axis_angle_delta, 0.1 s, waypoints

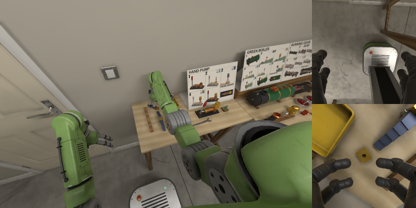R 629 -183 36, -1 0 -100, -68 73 1, 38, tips 18 -27 131, 18 27 130, -18 27 131, -18 -27 130. L 402 222 94, 0 0 -100, 0 -100 0, 126, tips 18 74 147, 18 -74 147, -18 -74 147, -18 74 147. Base. Camera 108 -22 708, 61 -19 -77, -30 -95 0

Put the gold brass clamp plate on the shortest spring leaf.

right position: 0.0 0.1 -0.4; rotation: 0.21 -0.84 -0.51 0.6; gripper: 3.7; thumb: 0.0 0.0 -0.1; index: 0.0 0.0 0.0; middle: 0.0 0.0 0.0; ring: 0.0 0.0 0.0
left position: -0.1 -0.1 0.0
base: 0.1 0.1 0.0
